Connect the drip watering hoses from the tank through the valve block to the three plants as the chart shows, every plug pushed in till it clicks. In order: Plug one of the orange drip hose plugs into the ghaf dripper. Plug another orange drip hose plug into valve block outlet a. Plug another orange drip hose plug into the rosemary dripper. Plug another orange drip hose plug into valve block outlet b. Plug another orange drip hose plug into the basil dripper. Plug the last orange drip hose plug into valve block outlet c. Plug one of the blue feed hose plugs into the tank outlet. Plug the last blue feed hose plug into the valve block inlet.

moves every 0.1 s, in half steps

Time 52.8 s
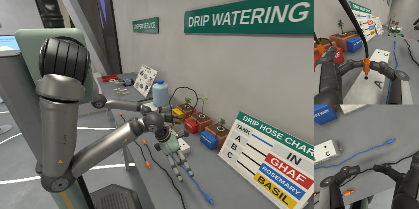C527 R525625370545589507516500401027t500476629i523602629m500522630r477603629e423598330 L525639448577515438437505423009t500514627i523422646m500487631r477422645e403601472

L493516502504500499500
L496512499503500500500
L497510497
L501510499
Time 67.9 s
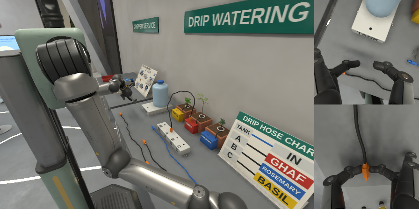C527 R549657303503600498589499546010t500483629i523592638m500511628r477590639e465599341 L452625517533589531569500427027t500523629i523397629m500478630r477398629e361596483

R506430554491524480500
R507428571491536469500
R508436580494542463500
R510448588498546459500
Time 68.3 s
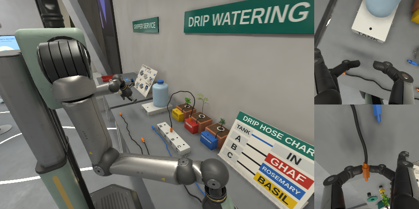C527 R551642317522597489595481523009t500484628i523584643m500511629r477589640e453602346 L452626517533589531569500427027t500523629i523397629m500478630r477398629e361596483

R511458589502546458500
R513464590509546456500
R514470592515544456500
R514474592521542459500
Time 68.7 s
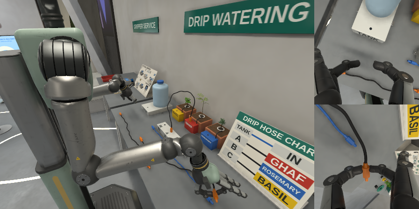C527 R555634336546587482587452489009t500484628i523584643m500511629r477589640e441601335 L452625517533589531569500427027t500523629i523397629m500478630r477398629e361596483

R513478593526540459500
R513480596532536459500
R513484596533534460500
R513486596538530461500
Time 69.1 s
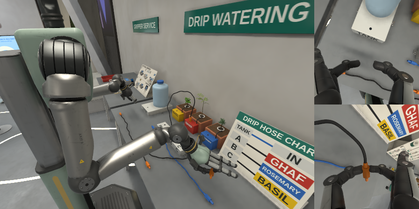C527 R558630357566574484561435455009t500484628i523584643m500511629r477589640e443600331 L452625517533589531569500427027t500523629i523397629m500478630r477398629e361596483

R514488597542528460500
R517488597546522461500
R517490597548516463500
R518494599549512464500
